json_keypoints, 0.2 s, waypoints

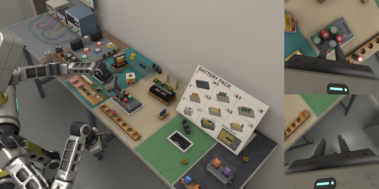R 429 -301 153, 42 -5 -91, -11 -99 0, 40. L 628 93 78, 43 -20 -88, -42 -91 0, 24. Base. Camera 318 -967 1186, 27 64 -71, 92 -39 1
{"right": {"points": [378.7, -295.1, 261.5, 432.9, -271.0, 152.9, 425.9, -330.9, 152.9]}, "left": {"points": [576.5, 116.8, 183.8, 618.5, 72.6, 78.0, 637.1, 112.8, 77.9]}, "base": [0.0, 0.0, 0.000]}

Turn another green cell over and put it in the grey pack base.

{"right": {"points": [378.8, -295.0, 261.7, 432.9, -270.6, 153.2, 426.1, -330.5, 153.1]}, "left": {"points": [577.0, 115.6, 177.2, 624.1, 82.3, 71.5, 632.5, 100.5, 71.4]}}
